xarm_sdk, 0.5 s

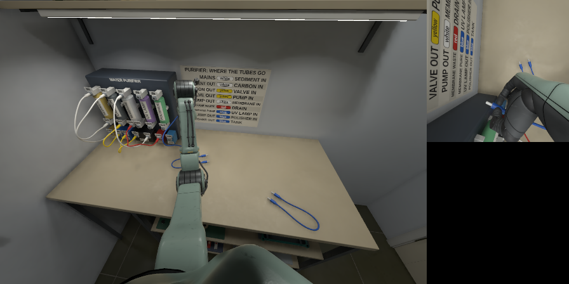R 623 -524 265, 89 -23 -40, -44 -18 -88, 0, tips 23 42 128, 25 67 131, 8 54 76, -14 51 68. Base. Head -54 43. Camera 79 -67 690, 43 -59 -68, -81 -59 0
arm.set_servo_cartesian([622.7, -524.1, 265.0, -114.2, -15.2, -97.5])
arm.set_gripper_position(0)
arm.move_thumb(23.0, 42.1, 128.3)
arm.move_index(25.1, 66.6, 130.8)
arm.move_middle(8.4, 53.7, 75.6)
arm.move_ring(-13.9, 51.5, 67.6)
base.move(0.0, 0.0, 0.0)
head.move(-54.1, 42.9)

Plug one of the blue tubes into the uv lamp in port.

arm.set_servo_cartesian([709.8, -417.1, 291.8, -104.5, -4.4, -88.7])
arm.move_thumb(27.8, 69.6, 110.2)
arm.move_index(30.1, 41.3, 112.6)
arm.move_middle(8.4, 54.2, 75.1)
arm.move_ring(-13.9, 51.4, 67.6)
base.move(-0.1, 0.0, 0.0)
